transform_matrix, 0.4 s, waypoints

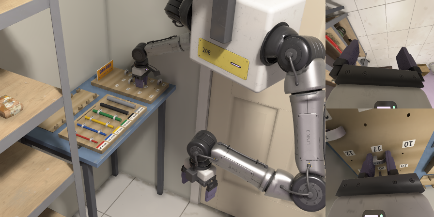R -95 -638 833, 0 -1 -100, 94 34 0, 29. L 275 110 932, 0 0 -100, 0 100 0, 94. Base. Camera 1010 742 1903, -55 -61 -57, -75 66 2
right matrix: -0.343 0.939 -0.002 -0.095 0.939 0.343 -0.005 -0.638 -0.004 -0.004 -1.000 0.833; gripper: 0.029
left matrix: -1.000 0.000 0.000 0.275 0.000 1.000 0.000 0.110 0.000 0.000 -1.000 0.932; gripper: 0.094
base: 0.000 0.000 0.000

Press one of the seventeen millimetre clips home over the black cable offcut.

right matrix: -0.343 0.939 -0.003 -0.095 0.939 0.343 -0.005 -0.638 -0.004 -0.004 -1.000 0.837; gripper: 0.001
base: 0.000 0.000 -0.001
